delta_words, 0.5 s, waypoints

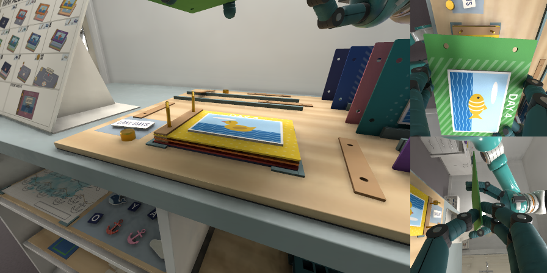R 121 -83 243, -94 0 -34, 0 -100 0, 0, tips 0 -7 146, 12 9 147, -12 8 147. L 6 -64 240, 14 99 2, 40 -7 91, 123, tips 0 72 146, 12 -69 147, -12 -68 146. Base. Head 13 25. Camera 897, 0 42 91, 100 0 0

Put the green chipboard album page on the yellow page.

R right 0 open 28t500484499i500515499m500514500 L right 0 close 15t500489503i500508502m500509503 B500500500 E501499
